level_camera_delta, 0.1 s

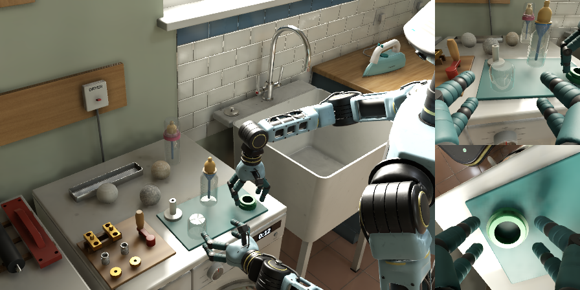R 124 892 1082, 0 100 -1, -97 0 -26, 62, tips 19 -39 131, 19 39 131, -19 40 131, -19 -39 131. L 36 853 871, -53 20 83, 84 0 54, 75, tips 19 46 131, 19 -46 131, -19 -46 131, -19 46 131. Base. Camera 1785, 2 55 84, 100 -3 0

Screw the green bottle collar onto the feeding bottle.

R500520500501499501501i500500500m500500500r500500500 L500500500500500500501t500500500i500499500m500499500r500501500 B500500500
